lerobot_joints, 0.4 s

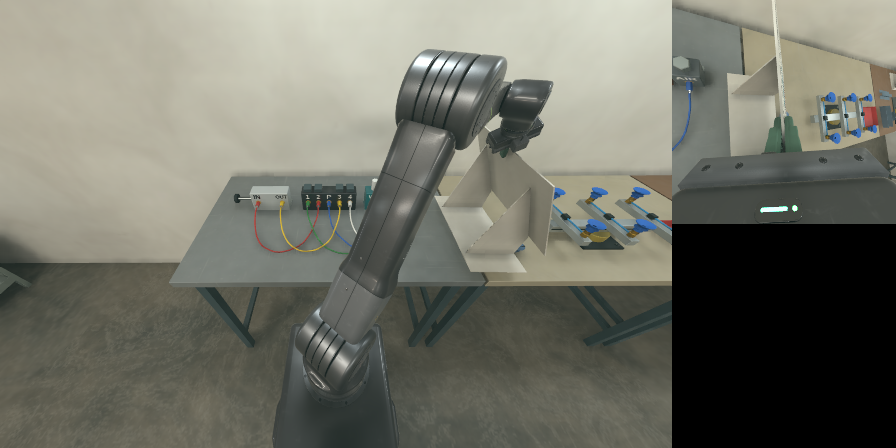R joints 40 37 56 -4 48 -45, 558 -524 377, 44 -45 -78, -1 -87 50, 3. Torso joints 523. Base. Head 0 45. Camera -87 -2 707, 71 0 -71, 0 -100 0
{"j1.pos": 40.3, "j2.pos": 37.0, "j3.pos": 56.2, "j4.pos": -4.2, "j5.pos": 47.7, "j6.pos": -45.1, "grip.pos": 3, "t1.pos": 523.1, "forward.pos": 0.0, "left.pos": 0.0, "turn_left.pos": 0.0, "pan.pos": 0.0, "tilt.pos": 44.8}

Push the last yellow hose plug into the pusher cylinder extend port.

{"j1.pos": 35.2, "j2.pos": 30.6, "j3.pos": 68.8, "j4.pos": -19.8, "j5.pos": 44.6, "j6.pos": -20.2, "grip.pos": 0, "t1.pos": 523.2, "forward.pos": 0.0, "left.pos": 0.0, "turn_left.pos": 0.0, "pan.pos": 0.0, "tilt.pos": 44.8}
